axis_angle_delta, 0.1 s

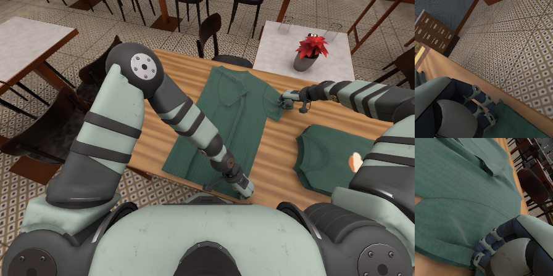R 585 -371 813, -1 -2 -100, 80 60 -1, 0, tips 13 39 101, 16 51 105, 4 49 104, -10 47 102. L 189 -120 812, -1 -1 -100, 55 83 -1, 0, tips 16 -40 101, 23 -50 104, 4 -46 103, -11 -46 103. Base. Head 0 63. Camera 117 -2 1398, 45 0 -89, 0 -100 0

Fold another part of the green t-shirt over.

right position: 0.0 0.0 -0.1; rotation: -0.41 0.90 -0.14 0.1; thumb: 0.5 2.5 -1.6; index: 0.1 -2.1 -0.9; middle: 0.0 -1.0 -0.4; ring: 0.0 -0.1 0.0
left position: 0.0 0.1 -0.2; rotation: 0.95 -0.13 -0.28 0.2; thumb: 0.1 -2.6 -1.7; index: -0.6 1.9 -0.8; middle: 0.0 0.6 -0.3; ring: 0.0 0.0 0.0
base: 0.0 0.0 0.0
